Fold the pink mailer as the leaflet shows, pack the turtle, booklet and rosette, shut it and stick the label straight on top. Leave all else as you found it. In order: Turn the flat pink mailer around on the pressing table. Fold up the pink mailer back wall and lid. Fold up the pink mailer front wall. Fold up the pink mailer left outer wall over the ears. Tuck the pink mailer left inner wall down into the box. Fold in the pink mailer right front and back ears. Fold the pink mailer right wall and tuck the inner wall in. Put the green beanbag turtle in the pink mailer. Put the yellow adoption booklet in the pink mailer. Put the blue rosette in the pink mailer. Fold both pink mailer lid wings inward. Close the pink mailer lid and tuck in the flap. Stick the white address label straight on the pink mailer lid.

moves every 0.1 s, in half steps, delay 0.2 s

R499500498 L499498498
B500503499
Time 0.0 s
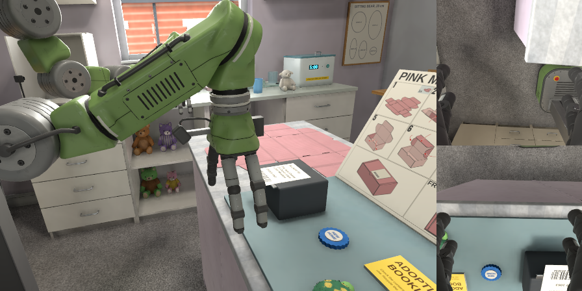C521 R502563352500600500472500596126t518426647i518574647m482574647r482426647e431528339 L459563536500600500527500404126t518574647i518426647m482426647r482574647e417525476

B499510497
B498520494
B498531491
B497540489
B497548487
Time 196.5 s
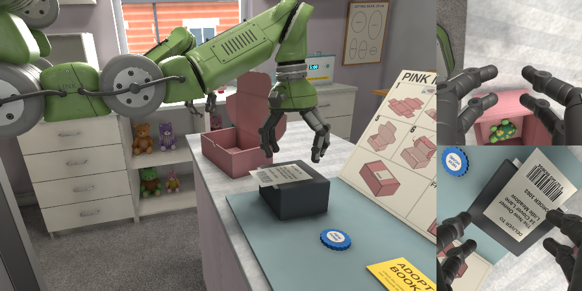C521 R539557378506600494413508548082t519451647i518549647m482549647r482451647e465516360 L483559498522598500588480542026t519521647i518479647m482479647r482521647e410528458

R560506371502442506500
R557510374501444504500
R551520386500454503500
R544530399501464502500
R539538410500472500500
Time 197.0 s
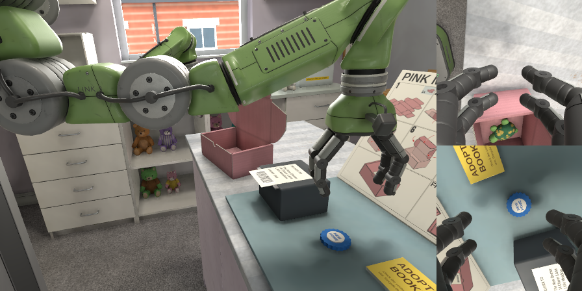C521 R554559345502600499400502500083t519451647i518549647m482549647r482451647e479516347 L483559498522598500588480542026t519521647i518479647m482479647r482521647e410528458

R534538419500476500500
R524528442500482500500
R515516466499490498500
R506506485
R500500497499498498500
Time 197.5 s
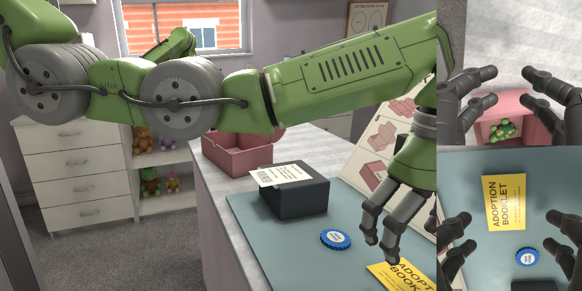C521 R562568324499600501402499478083t519451647i518549647m482549647r482451647e488516338 L483559498522598500588480542026t519521647i518479647m482479647r482521647e410528458

hold
hold
hold
hold
R497498502
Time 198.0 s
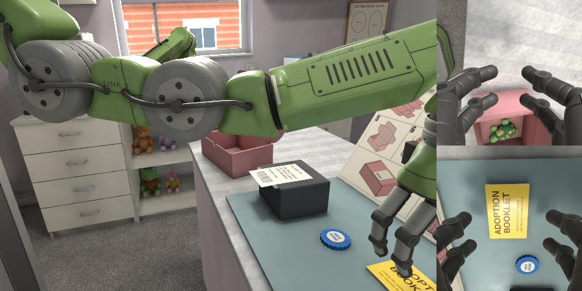C521 R563568323500600500403500477083t519451647i518549647m482549647r482451647e488516338 L483559498522598500588480542026t519521647i518479647m482479647r482521647e410528458

R496496505
hold
hold
hold
R498520501
R500540503
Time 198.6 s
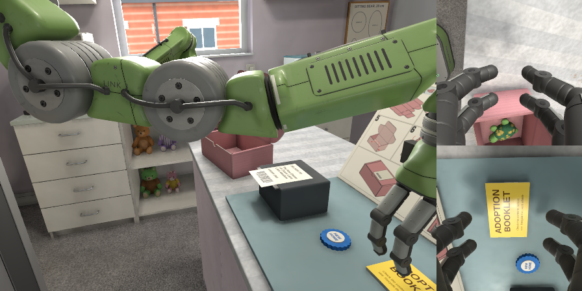C521 R563568324500600500403500477083t519451647i518549647m482549647r482451647e488517338 L483559498522598500588480542026t519521647i518479647m482479647r482521647e410528458

R498558504
R500560503
R497550502
R496530501
R496514501
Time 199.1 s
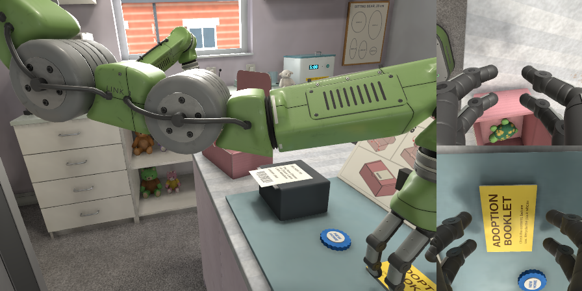C521 R563580324500600500403500477083t519451647i518549647m482549647r482451647e488520338 L483559498522598500588480542026t519521647i518479647m482479647r482521647e410528458

hold
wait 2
Rt500504500i500498500m500497500r500502500
Rt500506500i500496500m500495500r500505500
hold
Ri500496500m500495500r500505500
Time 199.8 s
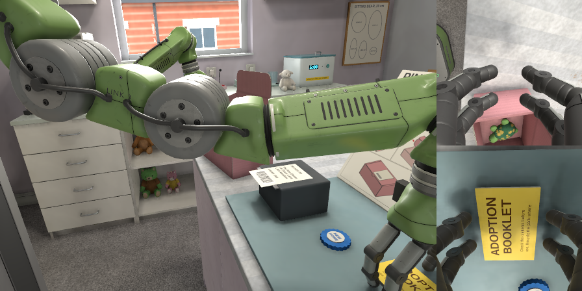C521 R563583324500600500403500477080t519453647i518548647m482548647r482452647e487522339 L483559498522598500588480542026t519521647i518479647m482479647r482521647e410528458

Ri500495500m500495500r500505500
Rt500501500m500495500r500505500
Rt500504500i500495500m500495500r500505500
Ri500495500m500495500r500505500
Rt500505500i500495500m500495500r500505500
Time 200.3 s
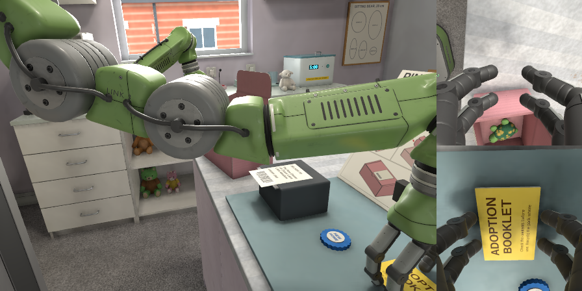C521 R563583324500600500403500477069t519457647i518542647m482541647r482459647e487522339 L483559498522598500588480542026t519521647i518479647m482479647r482521647e410528458

Rt500505500i500495500m500495500r500505500
Rt500505500i500495500m500495500r500505500
Rt500505500i500495500m500495500r500505500
Rt500505500i500495500m500495500r500505500
Rt500505500i500495500m500499500r500501500
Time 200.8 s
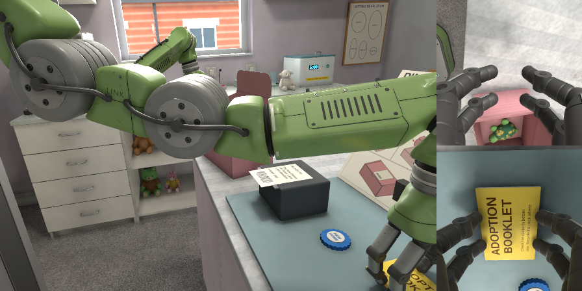C521 R563583324500600500403500477056t519464647i518536647m482535647r482465647e487522339 L483559498522598500588480542026t519521647i518479647m482479647r482521647e410528458

Rt500506500i500499500
Rt500503499i500497499m500497499r500503499
Rt500507498i500490498m500490498r500510498
Rt500511497i500483496m500483496r500516496
Rt500513497i500480496m500480496r500519496
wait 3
R497484500
R493468498
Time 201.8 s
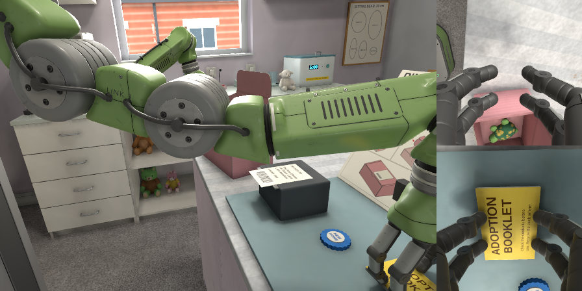C521 R563583324500600500403500477051t519468647i518535647m482534647r482465647e487522339 L483559498522598500588480542026t519521647i518479647m482479647r482521647e410528458

R481442492
R466428485
R461422482
R462430484
R477456490
